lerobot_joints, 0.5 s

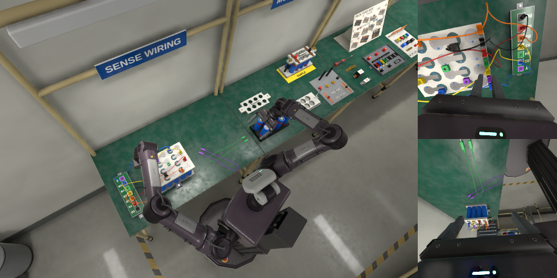R joints 32 147 -62 122 -19 68 46, 268 -420 286, 23 63 -74, -94 34 0, 110. L joints 114 14 -122 64 -74 31 104, 615 131 217, 5 0 -100, 56 83 2, 19. Torso joints 673. Base. Camera 139 322 1560, 21 -37 -91, -78 -62 7
{"right_j1.pos": 32.1, "right_j2.pos": 146.6, "right_j3.pos": -62.0, "right_j4.pos": 122.3, "right_j5.pos": -18.8, "right_j6.pos": 67.6, "right_j7.pos": 45.8, "right_grip.pos": 100, "left_j1.pos": 114.1, "left_j2.pos": 13.5, "left_j3.pos": -122.3, "left_j4.pos": 63.9, "left_j5.pos": -74.5, "left_j6.pos": 30.5, "left_j7.pos": 104.3, "left_grip.pos": 17, "t1.pos": 672.9, "forward.pos": 0.0, "left.pos": 0.0, "turn_left.pos": 0.0}

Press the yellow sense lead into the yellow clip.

{"right_j1.pos": 32.1, "right_j2.pos": 146.6, "right_j3.pos": -62.0, "right_j4.pos": 122.3, "right_j5.pos": -18.8, "right_j6.pos": 67.6, "right_j7.pos": 45.8, "right_grip.pos": 100, "left_j1.pos": 113.6, "left_j2.pos": 11.0, "left_j3.pos": -124.8, "left_j4.pos": 59.5, "left_j5.pos": -75.8, "left_j6.pos": 34.9, "left_j7.pos": 116.1, "left_grip.pos": 17, "t1.pos": 672.8, "forward.pos": 0.0, "left.pos": -0.2, "turn_left.pos": 0.0}
